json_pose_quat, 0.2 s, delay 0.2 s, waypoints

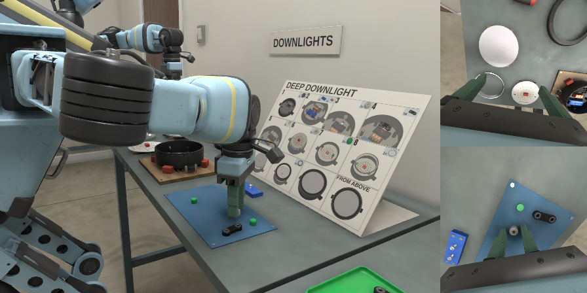R 419 -403 22, 0 0 -100, -70 -71 1, 30. L 465 257 188, 0 0 -100, 0 -100 0, 110. Base. Camera 142 -955 335, 38 88 -28, 92 -39 1
{"right": {"position": [0.419, -0.403, 0.022], "rotation": [0.003, 0.925, -0.380, -0.001], "gripper": 0.030}, "left": {"position": [0.465, 0.257, 0.188], "rotation": [0.000, 1.000, 0.000, 0.000], "gripper": 0.110}, "base": [0.000, 0.000, 0.000]}

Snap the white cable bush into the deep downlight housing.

{"right": {"position": [0.419, -0.404, 0.021], "rotation": [0.002, 0.928, -0.372, 0.000], "gripper": 0.000}, "left": {"position": [0.465, 0.256, 0.188]}}
